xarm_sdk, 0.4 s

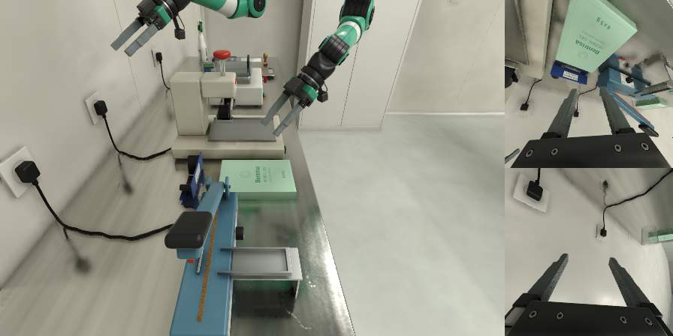R 242 -403 370, 65 -54 -53, 64 77 0, 80. L 274 -14 190, 36 -59 -73, 76 64 -14, 45. Base. Camera 938 19 525, -81 -10 -58, -13 99 0
right.set_servo_cartesian([241.9, -403.1, 370.0, 179.5, 58.1, 139.5])
right.set_gripper_position(850)
left.set_servo_cartesian([274.1, -13.7, 190.1, -169.2, 42.3, 137.4])
left.set_gripper_position(478)
base.move(0.0, 0.0, 0.0)

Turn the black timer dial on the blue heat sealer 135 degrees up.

right.set_servo_cartesian([241.9, -403.0, 369.8, 179.6, 58.1, 139.5])
left.set_servo_cartesian([274.1, -13.1, 190.2, -169.2, 42.3, 137.4])
base.move(75.5, 79.3, -10.5)
